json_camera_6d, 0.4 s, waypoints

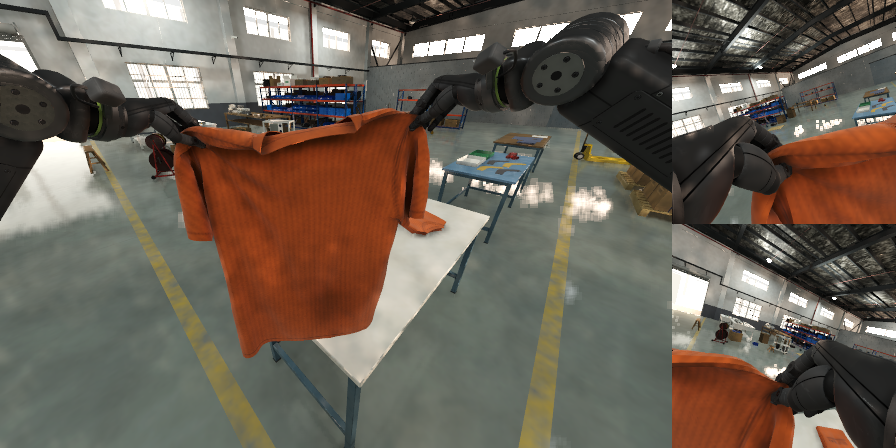R 144 -184 411, -54 45 71, -7 -87 49, 0, tips 13 37 105, 19 46 107, 4 45 106, -10 38 102, -23 40 92. L -240 -142 400, 46 41 79, 7 87 -49, 0, tips 11 -42 101, 18 -48 105, 2 -49 106, -10 -41 103, -23 -43 92. Base. Head -5 30. Camera 1635, 0 -86 -50
{"right": {"position": [0.144, -0.184, 0.411], "rotation": [-0.842, -0.212, -0.497, -0.072, -0.867, 0.494], "gripper": 0.000, "thumb": [0.013, 0.037, 0.105], "index": [0.019, 0.046, 0.107], "middle": [0.004, 0.045, 0.106], "ring": [-0.010, 0.038, 0.102], "little": [-0.023, 0.040, 0.092]}, "left": {"position": [-0.240, -0.142, 0.400], "rotation": [0.885, -0.281, -0.371, 0.070, 0.869, -0.490], "gripper": 0.000, "thumb": [0.011, -0.042, 0.101], "index": [0.018, -0.048, 0.105], "middle": [0.002, -0.049, 0.106], "ring": [-0.010, -0.041, 0.103], "little": [-0.023, -0.043, 0.092]}, "base": [0.000, 0.000, 0.000], "head": [-0.086, 0.524]}

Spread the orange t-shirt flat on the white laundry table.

{"right": {"position": [0.104, -0.154, 0.389], "rotation": [-0.849, -0.201, -0.489, -0.054, -0.887, 0.459], "gripper": 0.000, "thumb": [0.018, 0.075, 0.079], "index": [0.015, 0.021, 0.094], "middle": [0.004, 0.031, 0.098], "ring": [-0.010, 0.039, 0.102], "little": [-0.023, 0.040, 0.092]}, "left": {"position": [-0.277, -0.148, 0.441], "rotation": [0.877, -0.212, -0.432, 0.009, 0.905, -0.425], "gripper": 0.000, "thumb": [0.018, -0.067, 0.084], "index": [0.017, -0.027, 0.095], "middle": [0.004, -0.037, 0.100], "ring": [-0.010, -0.042, 0.103], "little": [-0.023, -0.043, 0.092]}, "base": [0.000, 0.000, 0.000], "head": [-0.086, 0.524]}
